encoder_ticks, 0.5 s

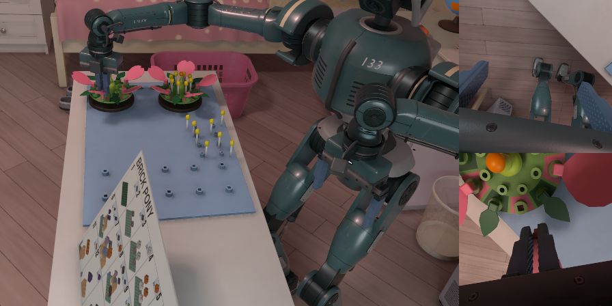R joints 72 68 -69 64 -98 91 136, 473 -561 92, 0 0 -100, -62 78 0, 8. L joints 120 57 -101 110 -70 97 -127, 409 252 257, 0 0 -100, 0 -100 0, 110. Torso joints 360. Base. Camera 1037 584 858, -55 -57 -61, -77 63 10
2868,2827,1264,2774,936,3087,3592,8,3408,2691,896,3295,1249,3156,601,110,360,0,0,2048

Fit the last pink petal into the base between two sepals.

2862,2856,1270,2754,941,3079,3568,6,3408,2691,896,3295,1249,3156,601,110,360,0,0,2048
